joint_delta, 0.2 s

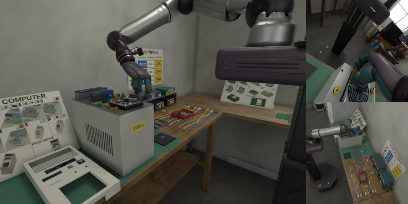R joints 15 73 59 89 143 -81 52, 409 169 274, 0 -1 -100, -100 0 0, 13, tips 14 31 125, 23 60 126, 6 59 124, -10 43 56, -22 41 51. Torso joints 893. Base. Camera -26 614 422, 63 -73 -26, -76 -65 0

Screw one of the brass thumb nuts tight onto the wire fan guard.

R423499501495391395305511t501495499i500506499m500507500r500499502l501498503 B500500500
